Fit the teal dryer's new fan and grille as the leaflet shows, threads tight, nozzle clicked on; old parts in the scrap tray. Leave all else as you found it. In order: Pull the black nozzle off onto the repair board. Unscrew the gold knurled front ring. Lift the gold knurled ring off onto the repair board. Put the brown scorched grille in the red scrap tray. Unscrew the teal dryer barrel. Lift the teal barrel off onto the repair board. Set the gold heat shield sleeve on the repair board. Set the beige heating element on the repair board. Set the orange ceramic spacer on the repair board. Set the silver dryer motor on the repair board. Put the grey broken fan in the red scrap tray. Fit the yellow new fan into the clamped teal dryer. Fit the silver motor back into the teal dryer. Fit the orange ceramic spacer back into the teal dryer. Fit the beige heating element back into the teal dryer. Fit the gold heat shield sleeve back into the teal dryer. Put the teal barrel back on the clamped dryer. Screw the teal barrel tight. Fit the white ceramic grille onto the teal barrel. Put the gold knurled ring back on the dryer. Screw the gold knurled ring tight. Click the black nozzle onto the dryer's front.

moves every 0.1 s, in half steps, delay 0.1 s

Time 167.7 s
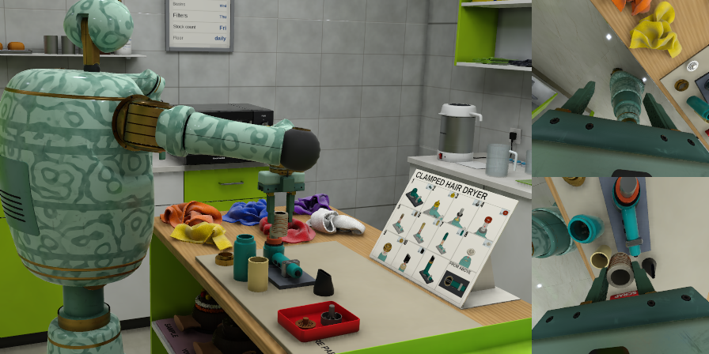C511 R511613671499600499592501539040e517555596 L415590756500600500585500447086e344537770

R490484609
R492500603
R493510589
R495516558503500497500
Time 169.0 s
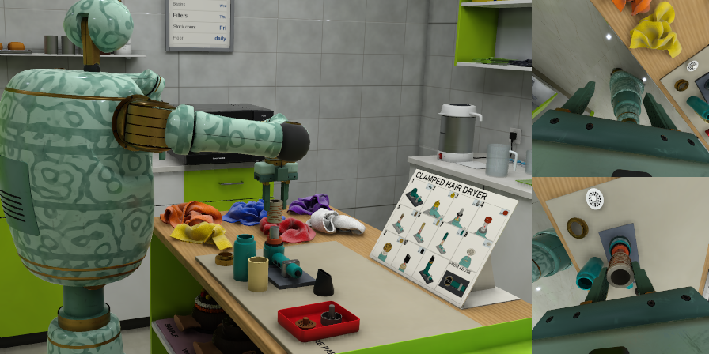C511 R508614700500600500592500539040e514556627 L415590756500600500585500447086e344537770

R499526497
R501532498
R501542498
R500546500
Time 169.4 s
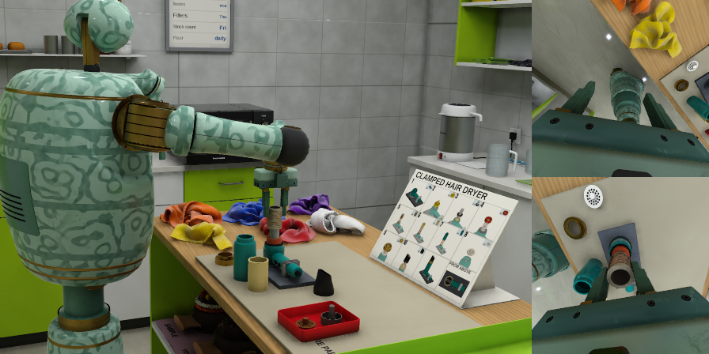C511 R508619700500600500592500539040e514559627 L415590756500600500585500447086e344537770

R498530499
hold
hold
R501502498500500500514
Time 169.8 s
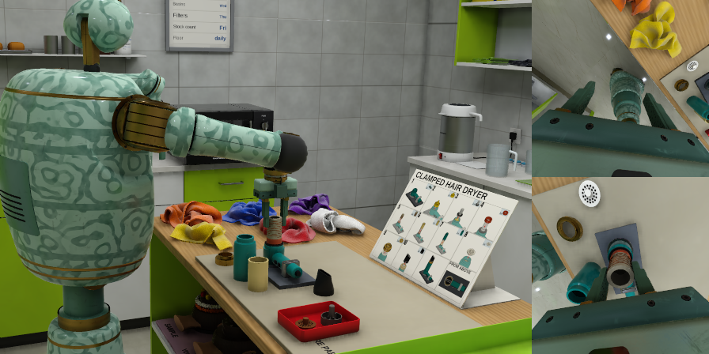C511 R508625700500600501592500539040e513562627 L415590756500600500585500447086e344537770

R501500498
hold
R498496499
hold
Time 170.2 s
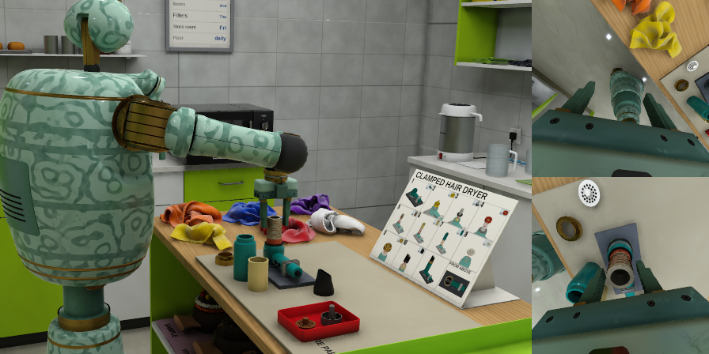C511 R508626700500600500592500539054e513562627 L415590756500600500585500447086e344537770

hold
hold
hold
R500464500
R499432496500500500505
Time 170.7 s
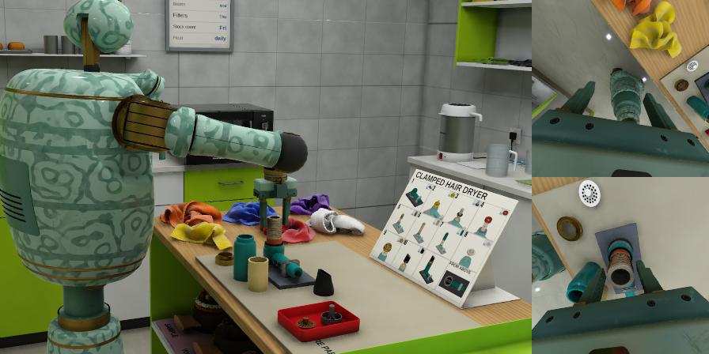C511 R508625700500600500592500539054e513562627 L415590756500600500585500447086e344537770

R493436477
R485460451497500501508
R481478426
R476494409499500502507
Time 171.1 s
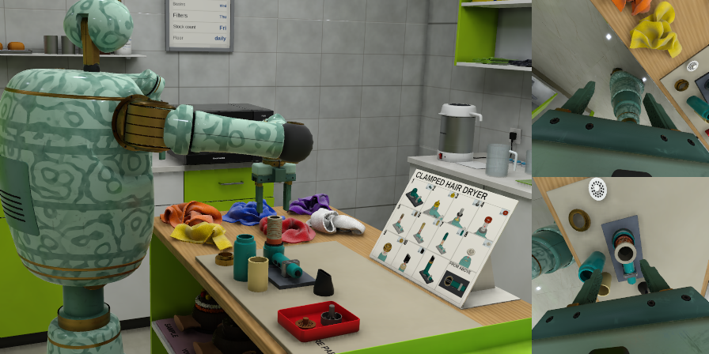C511 R506613693500600500592500540067e516555622 L415590756500600500585500447086e344537770

R473508400
R472520402500500500504
R474536409
R478550416497500501500
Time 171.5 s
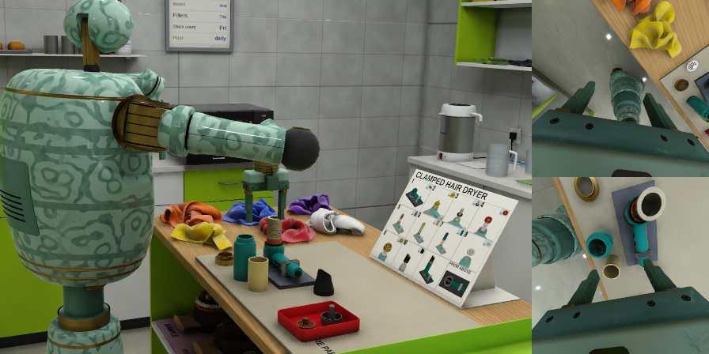C511 R501615673501600501592499540078e518556603 L415590756500600500585500447086e344537770

R482560435
R489560458
R494546479
R497530490
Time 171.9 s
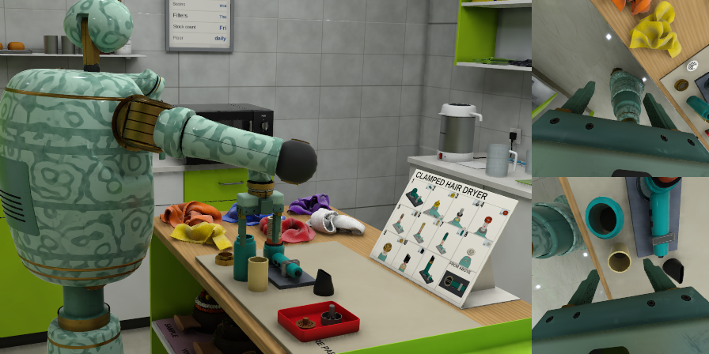C511 R498628660500600500592500539078e516560591 L415590756500600500585500447086e344537770

R499514497
R498506499
R500502500
hold
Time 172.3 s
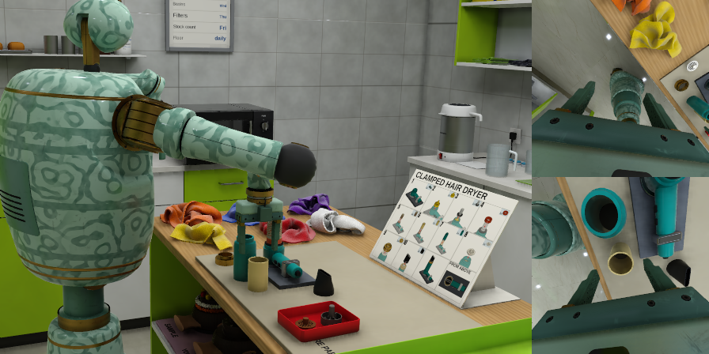C511 R498631660500600500592500540078e515562590 L415590756500600500585500447086e344537770

hold
R501528498
R501556498
R501558498
R501544498
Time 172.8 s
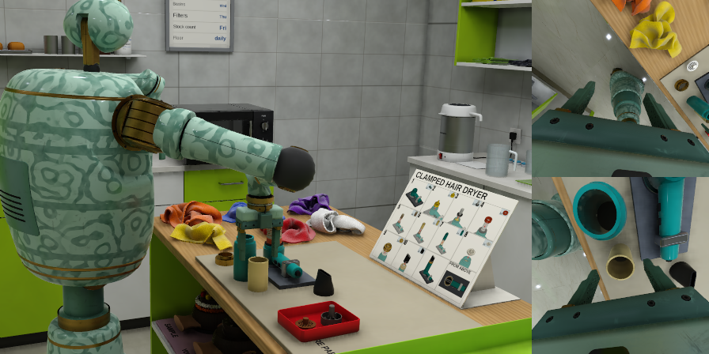C511 R498637660500600500592500540078e515565591 L415590756500600500585500447086e344537770

R498524499
hold
hold
hold
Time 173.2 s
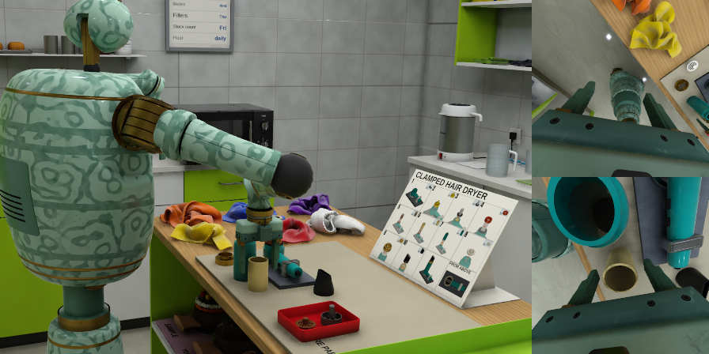C511 R498643660500600500592500539078e514568592 L415590756500600500585500447086e344537770

R500498500500500500469
hold
hold
hold
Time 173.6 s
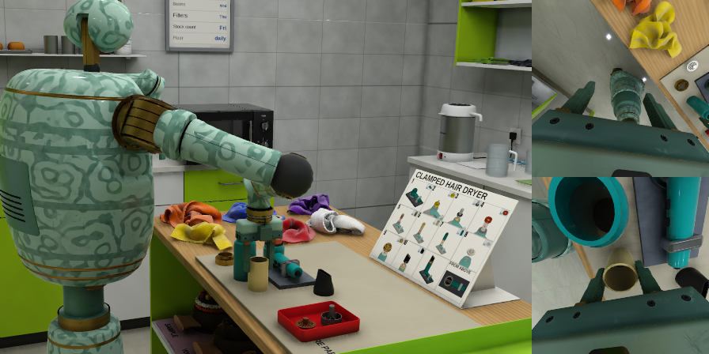C511 R498643660500600500592500539051e514568592 L415590756500600500585500447086e344537770

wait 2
R500484500
R500466500
R500436500
R501408504
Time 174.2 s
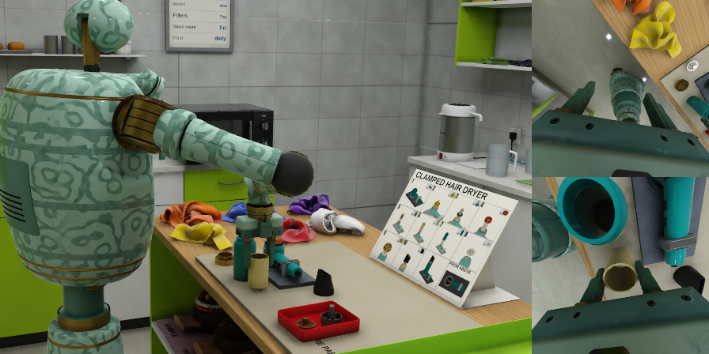C511 R498640660500600500592500539051e514566591 L415590756500600500585500447086e344537770

R501394509500500500500
R503390516
R504392525
R507394534
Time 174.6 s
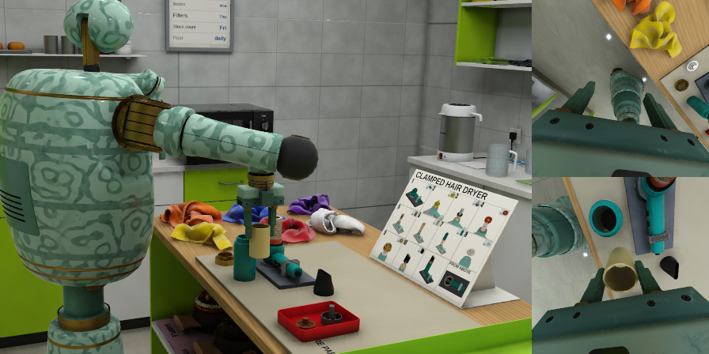C511 R499618662500600500592500540051e516557591 L415590756500600500585500447086e344537770

R512400546500500500500
R514408558
R519426574
R523446588
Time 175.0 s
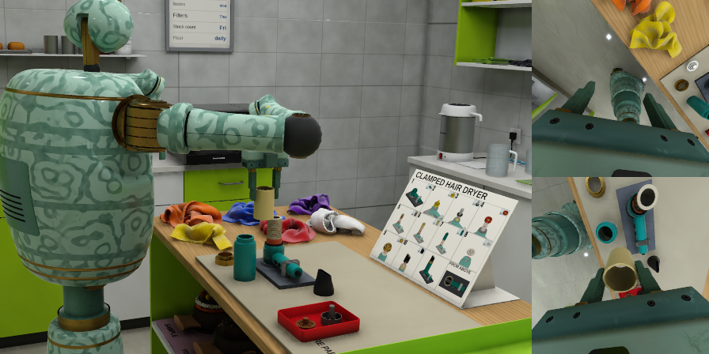C511 R501596671500600500592500540051e518547601 L415590756500600500585500447086e344537770

R525478599
R525510599
R521540581
R516558558
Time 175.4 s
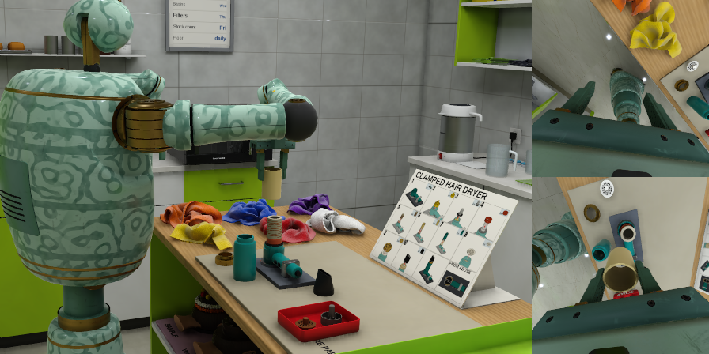C511 R506591692499600499592501540051e517542620 L415590756500600500585500447086e344537770

R510552533
R504536512
R502520501e500520500
R501512498
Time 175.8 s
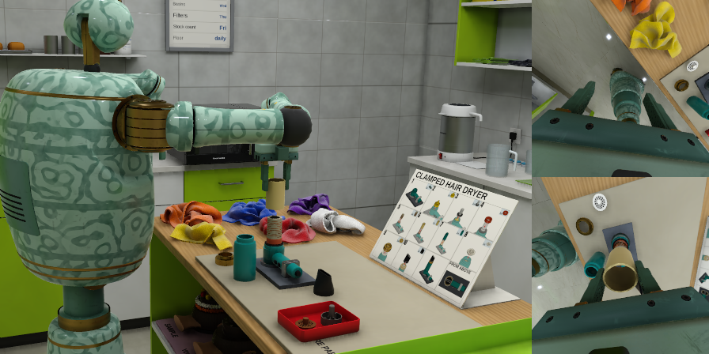C511 R508601700500600500592500540051e515547628 L415590756500600500585500447086e344537770

R500504500
hold
hold
hold
R499508497
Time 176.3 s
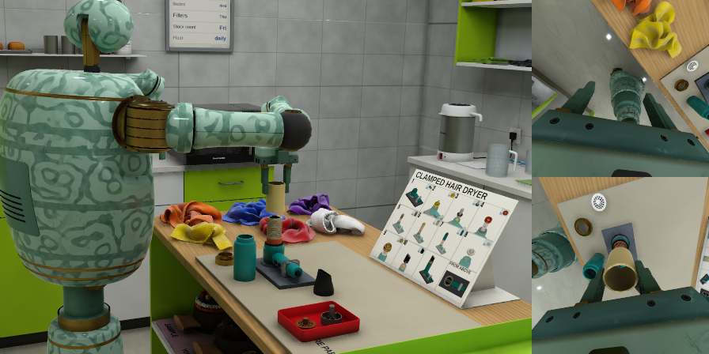C511 R508602701500600500592500540051e515549628 L415590756500600500585500447086e344537770

R499518497
R499526497
R501534498
R501544498
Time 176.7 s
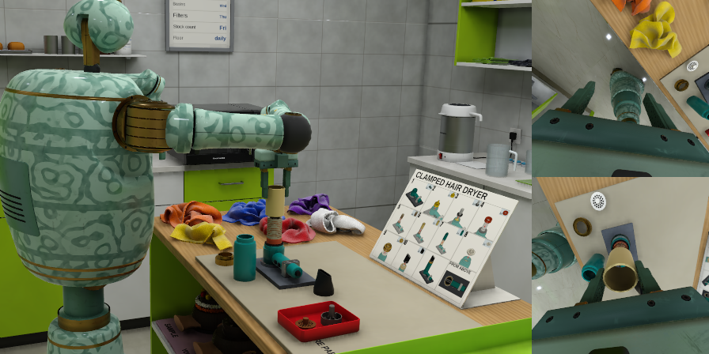C511 R508606700500600500592500540051e515551627 L415590756500600500585500447086e344537770

R500552500
R500556500
R498558499
R498548499
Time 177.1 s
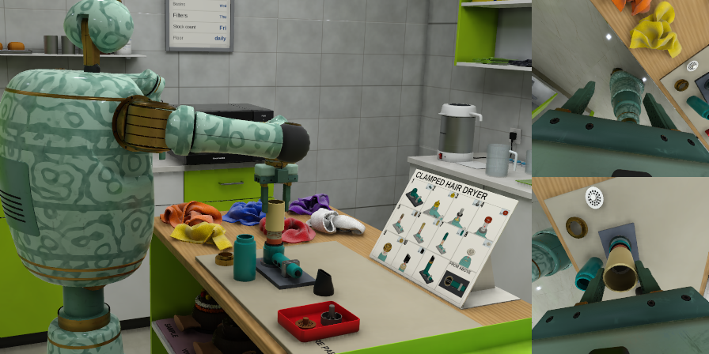C511 R508617700500600500592500540051e514557628 L415590756500600500585500447086e344537770

R499534497
R499516497
R498506499
R500500500
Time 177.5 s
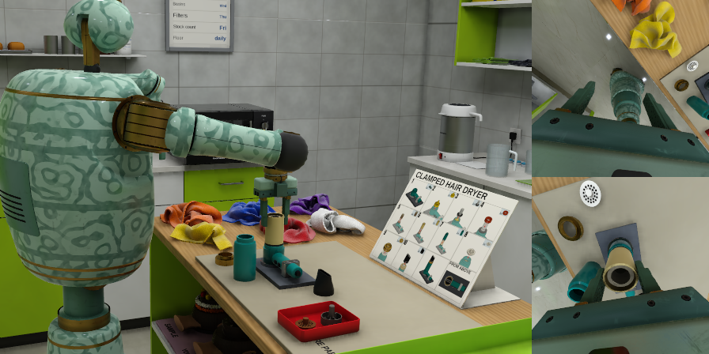C511 R508625700500600500592500540051e513561628 L415590756500600500585500447086e344537770

hold
hold
hold
R500498500501500498514
R500496500
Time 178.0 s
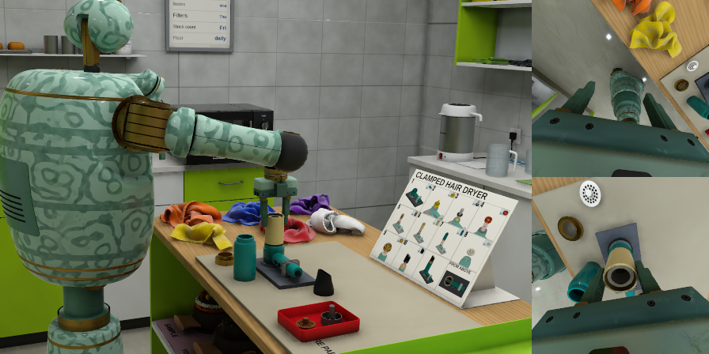C511 R508625700500600500592500540051e513561628 L415590756500600500585500447086e344537770

hold
hold
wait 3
R498462499
R495428496500500500507
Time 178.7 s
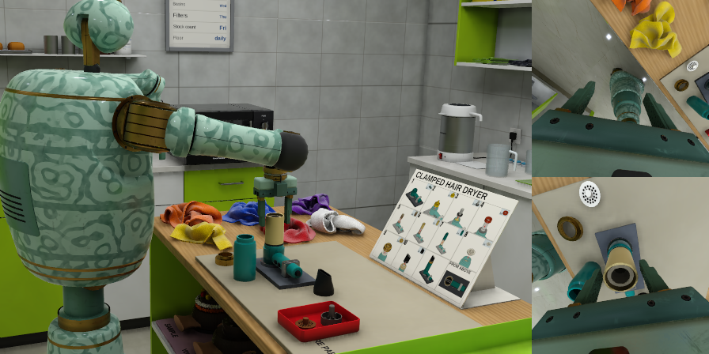C511 R508624700501600500592499540065e513561628 L415590756500600500585500447086e344537770

R480432478
R460460455499500502515
R442486434e512506447
R431506424
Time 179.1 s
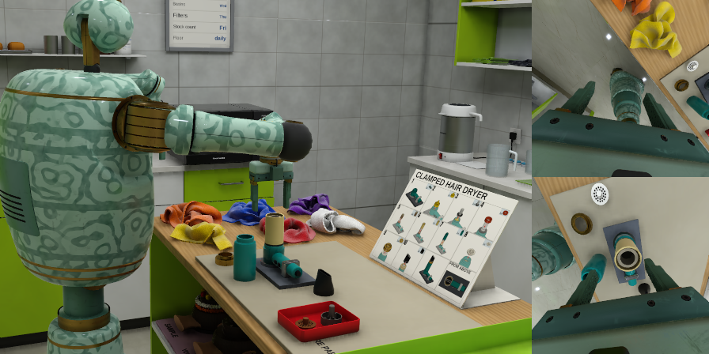C511 R504612696500600500592499540082e516555623 L415590756500600500585500447086e344537770

R434526427
R445540439
R466540463
R484530484499500502503
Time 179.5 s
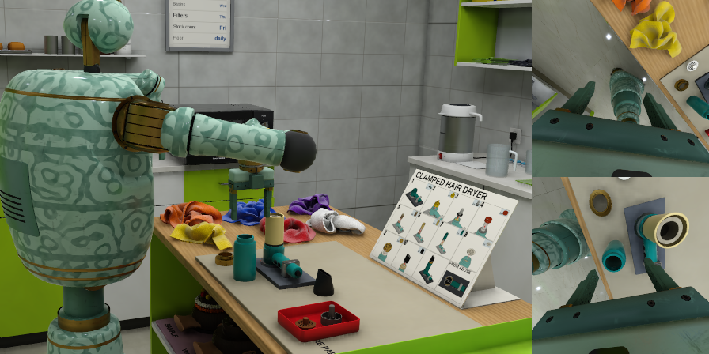C511 R491617681500600501592499540082e517559612 L415590756500600500585500447086e344537770

R494518494
hold
R500502500
hold
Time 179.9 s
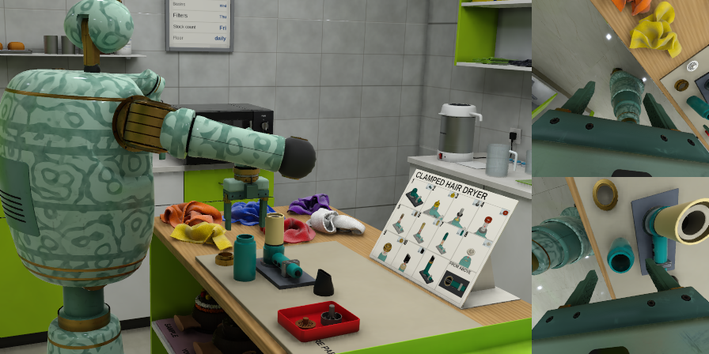C511 R489621678500600500592500540085e517562611 L415590756500600500585500447086e344537770

hold
hold
R498520499
R498542499
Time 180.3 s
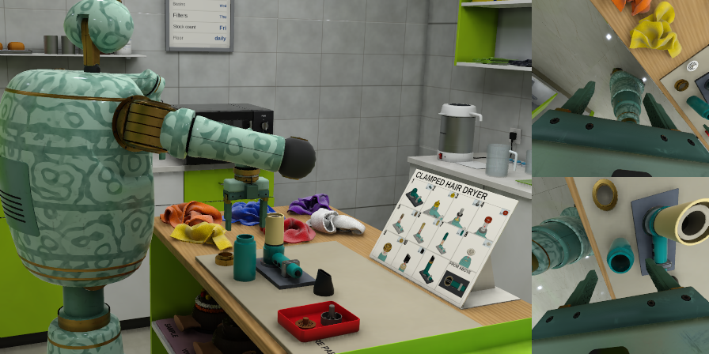C511 R489622679500600500592500540085e517562611 L415590756500600500585500447086e344537770

R500556500
R502556501
R500544500
R498530499
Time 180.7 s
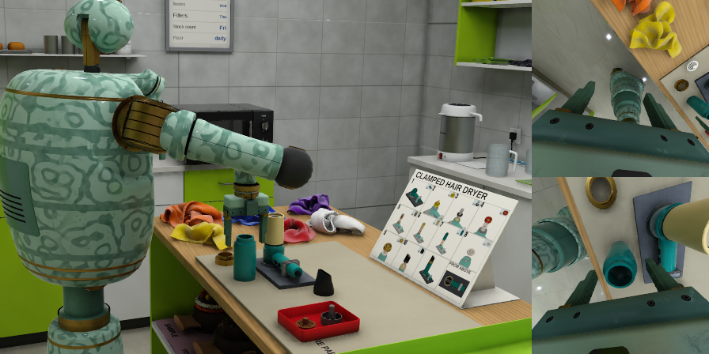C511 R489634679499600500592501539085e515567611 L415590756500600500585500447086e344537770

R498514499
hold
hold
hold
R500498500500500500460
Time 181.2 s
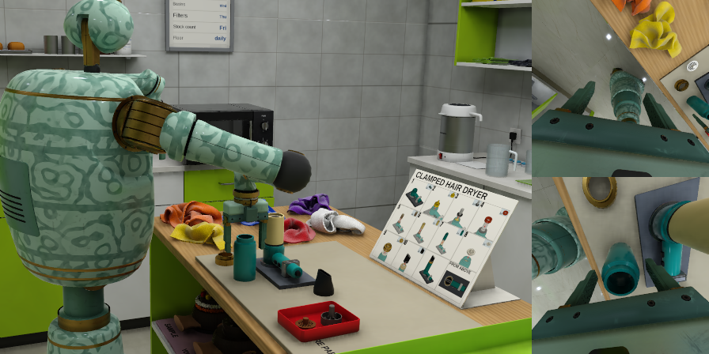C511 R489636679500600500592500539085e514570611 L415590756500600500585500447086e344537770

hold
hold
hold
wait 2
R500484500
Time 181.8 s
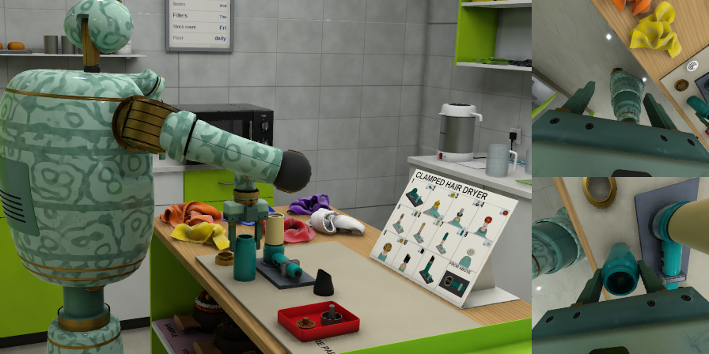C511 R489636679499600500592500539059e515570611 L415590756500600500585500447086e344537770

R500468500501498498500
R500444500500486500500
R499426502500472500500
R503418503498466499500
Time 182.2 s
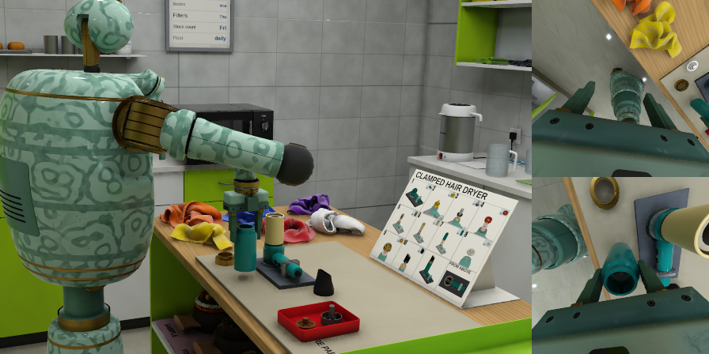C511 R489627679500600501589500546059e516566611 L415590756500600500585500447086e344537770

R506416506498466499500
R509416510499466502500
R513418513499466502500
R517420518500466500500
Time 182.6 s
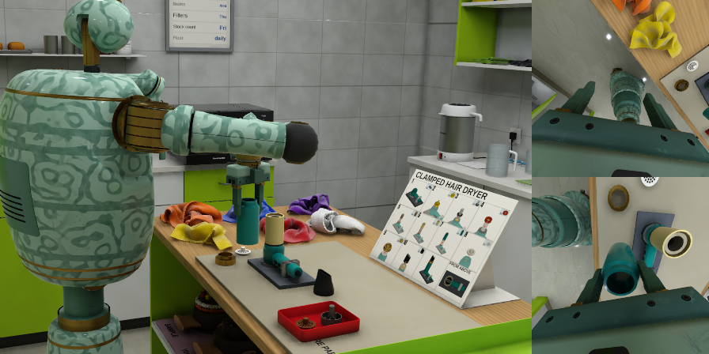C511 R491609681500600500574500568059e518554613 L415590756500600500585500447086e344537770

R519424524500466500500
R528428531500464500500
R536436538500466500500
R543452546500466500500
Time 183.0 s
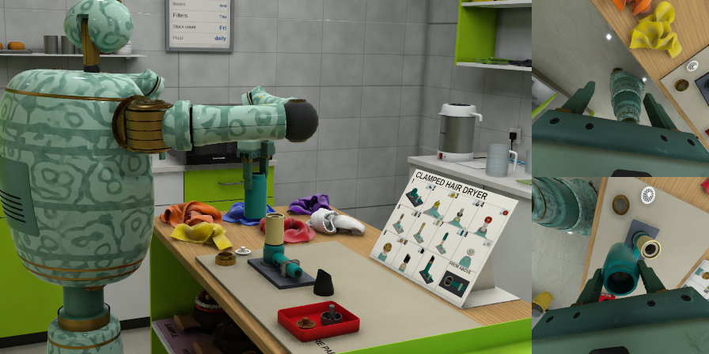C511 R496593687500600500553500585059e518542616 L415590756500600500585500447086e344537770

R548472552501466498500
R548498552501468498500e490498541
R544520545501470498500
R526526528503478499500
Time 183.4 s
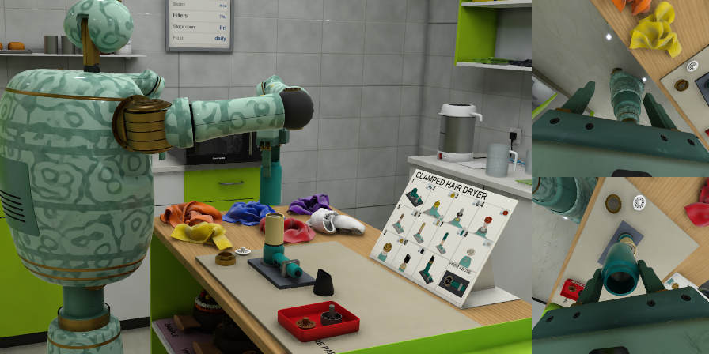C511 R506589698500600500531500595059e516537624 L415590756500600500585500447086e344537770

R511522512503486499500
R504514501
R500508500500498500500
R500504500
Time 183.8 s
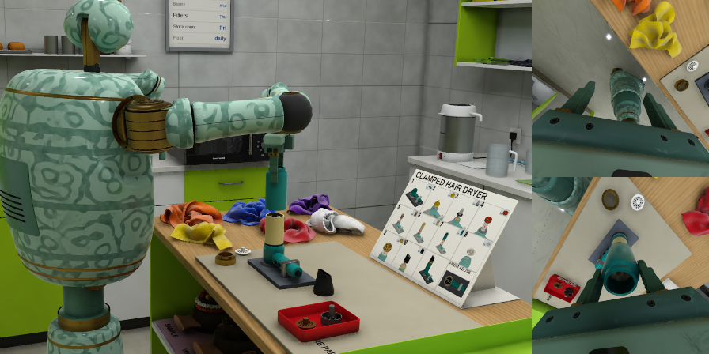C511 R509593700501600501522499597059e515539627 L415590756500600500585500447086e344537770

hold
hold
hold
R497506497
R497514497
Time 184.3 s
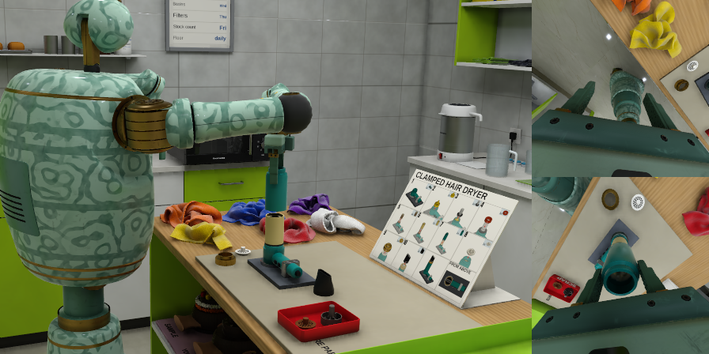C511 R509594700500600500522499598059e515539627 L415590756500600500585500447086e344537770

R498524499
R498534499
R498548499
R501558498
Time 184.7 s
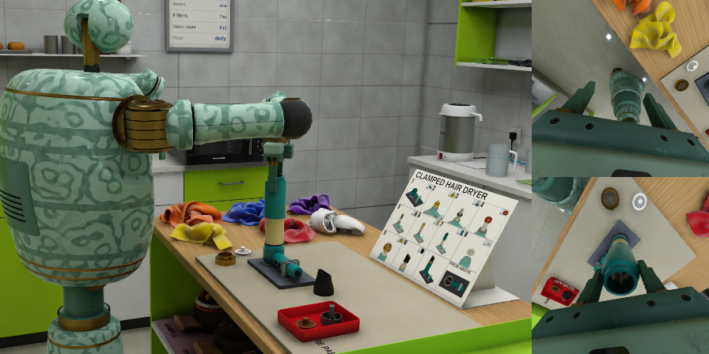C511 R508601700500600500522500598059e515542627 L415590756500600500585500447086e344537770

R499566497
R498566499500498500500
R500556500
R500542500
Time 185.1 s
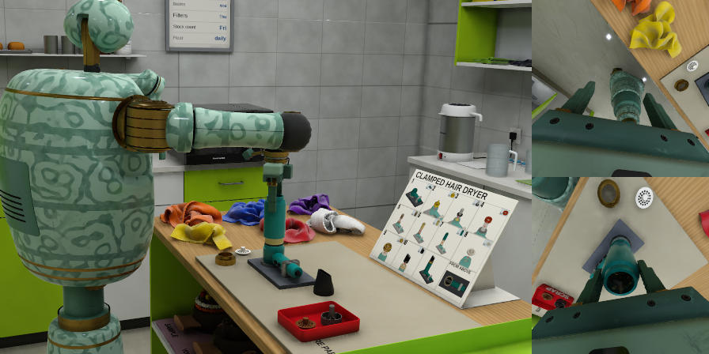C511 R508615700500600500521500598059e515550628 L415590756500600500585500447086e344537770

R498522499
hold
hold
hold
R500500500501546498500
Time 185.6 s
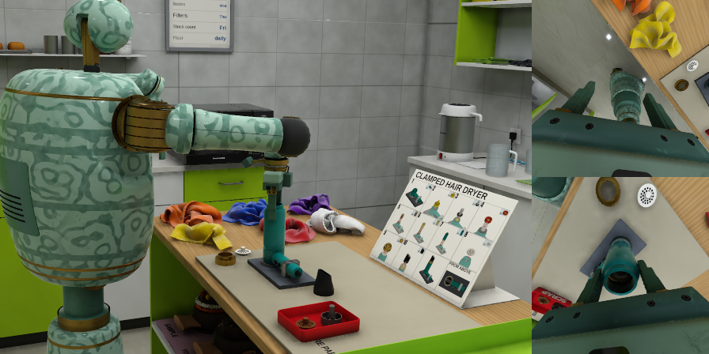C511 R508619700500600500522500598059e515553628 L415590756500600500585500447086e344537770

R499500502501592498500
R499500502501608498500
R499500502501610498500e497528497
R500500500501610498500
